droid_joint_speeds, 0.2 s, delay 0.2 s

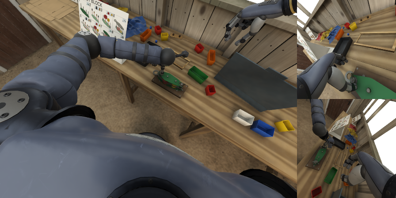R joints 87 46 -71 89 100 -72 -20, 579 -162 1183, 0 0 -100, 46 89 0, 24, tips 15 27 124, 23 66 126, 6 66 125, -10 40 66, -22 39 59. L joints 70 25 -94 96 35 -92 110, 561 112 927, 0 0 -100, -82 -57 0, 75, tips 20 0 124, 24 -90 125, 6 -90 125, -10 -40 66, -21 -39 60. Torso joints 790. Base. Head 20 66. Camera 107 19 1478, 38 14 -91, 33 -94 0

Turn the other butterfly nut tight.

[-0.01, 0.01, 0.00, 0.00, 0.00, 0.01, -0.01, 0.75, 0.000, 0.000, 0.000, 0.000, 0.000, 0.000, 0.000, 0.000, 0.000, 0.000, 0.000, 0.000, 0.000, 0.000, 0.000, 0.00, -0.13, -0.02, -0.06, 0.01, -0.05, 0.05, 0.22, -0.008, -0.008, -0.001, 0.000, 0.000, 0.000, 0.000, 0.000, 0.000, 0.000, 0.000, 0.000, 0.000, 0.000, 0.000, 0.004, 0.000, 0.000, 0.00, 0.00, 0.00]
